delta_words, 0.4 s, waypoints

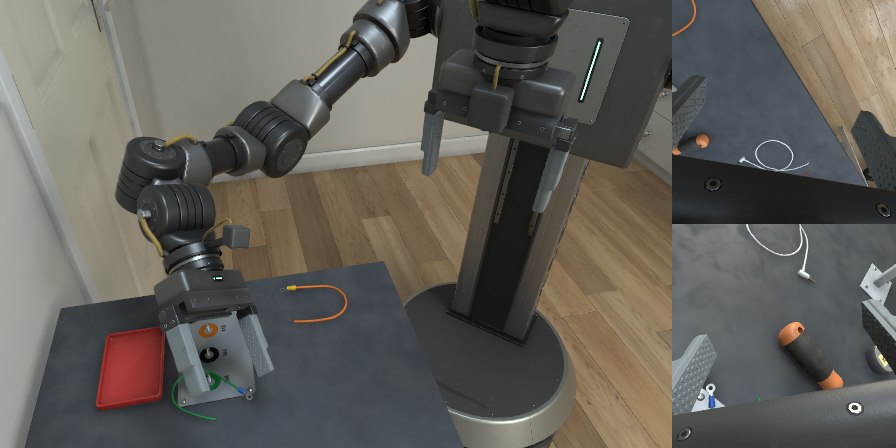R -114 500 355, 39 52 -76, -44 -62 -65, 110. L 156 299 451, 0 100 0, 84 0 -54, 110. Camera 603, 0 62 78, 100 -1 0

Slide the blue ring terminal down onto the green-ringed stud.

R right 17 down 26 near 42 tipaway 18 cw 12 tipleft 7 L right 0
